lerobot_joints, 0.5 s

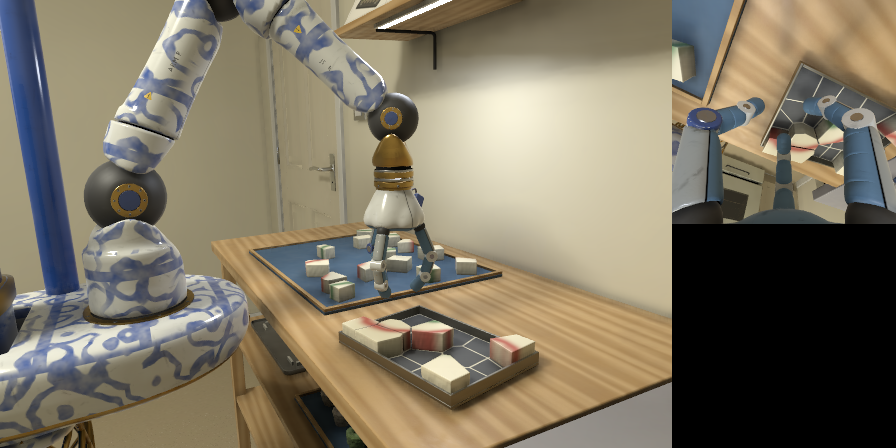R joints -4 23 -30 116 15 46 51, 427 -148 72, -1 0 -100, 7 -100 0, 48, tips 0 -32 146, 28 16 147, -28 16 147. Torso joints 528. Base. Camera 61 -760 310, 40 90 -19, 91 -41 -4
{"j1.pos": -3.6, "j2.pos": 22.5, "j3.pos": -30.0, "j4.pos": 116.3, "j5.pos": 15.2, "j6.pos": 45.7, "j7.pos": 50.5, "grip.pos": 34, "thumb_x.pos": 0.0, "thumb_y.pos": -32.2, "thumb_z.pos": 146.5, "index_x.pos": 27.7, "index_y.pos": 15.9, "index_z.pos": 146.9, "middle_x.pos": -27.6, "middle_y.pos": 15.7, "middle_z.pos": 146.8, "t1.pos": 527.6, "forward.pos": 0.0, "left.pos": 0.0, "turn_left.pos": 0.0}

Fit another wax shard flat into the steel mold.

{"j1.pos": -19.2, "j2.pos": 29.1, "j3.pos": -29.0, "j4.pos": 105.3, "j5.pos": 17.6, "j6.pos": 50.4, "j7.pos": 79.6, "grip.pos": 34, "thumb_x.pos": 0.0, "thumb_y.pos": -32.4, "thumb_z.pos": 146.5, "index_x.pos": 27.9, "index_y.pos": 16.2, "index_z.pos": 146.8, "middle_x.pos": -28.0, "middle_y.pos": 15.9, "middle_z.pos": 146.8, "t1.pos": 527.6, "forward.pos": 0.1, "left.pos": 0.0, "turn_left.pos": 0.0}
